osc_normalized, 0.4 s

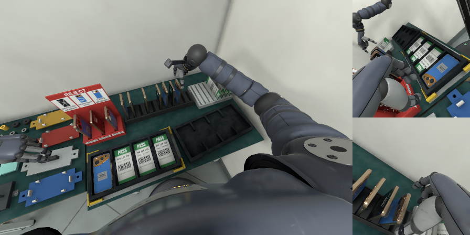R 610 -184 196, -1 7 -100, 100 6 0, 62, tips 15 -6 124, 15 100 125, 6 44 74, -10 40 66, -22 39 60. L 367 399 211, 1 -17 -99, 11 98 -17, 28, tips 15 -26 125, 23 -68 125, 6 -68 125, -10 -40 66, -21 -39 60. Base. Camera 116 -20 675, 50 -15 -85, -29 -96 0

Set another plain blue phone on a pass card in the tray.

[0.009, -0.018, -0.003, 0.000, 0.000, 0.000, -0.29, 0.000, 0.000, 0.000, 0.000, 0.000, 0.000, 0.000, 0.000, 0.000, 0.000, 0.000, 0.000, 0.000, 0.000, 0.000, 0.000, 0.000, 0.000, 0.000, 0.000, 0.000, 0.42, 0.000, 0.000, 0.000, 0.000, 0.000, 0.000, 0.000, 0.000, 0.000, 0.000, 0.000, 0.000, 0.000, 0.000, 0.000, 0.000, 0.000, 0.000]
